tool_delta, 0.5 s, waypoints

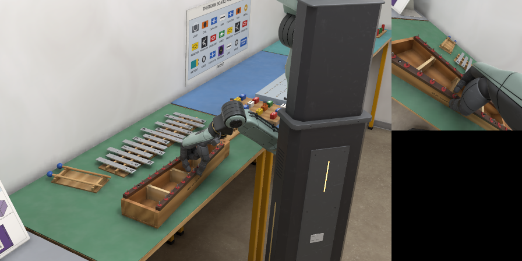R 18 907 1546, -1 100 2, -87 -1 49, 10, tips 19 36 149, 21 77 150, 8 54 78, -14 50 70. Base. Camera 994, 1 44 90, 100 -3 0

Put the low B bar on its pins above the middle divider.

R479526460503496491504t500497500i499503500m500499510r500499509 B500500500
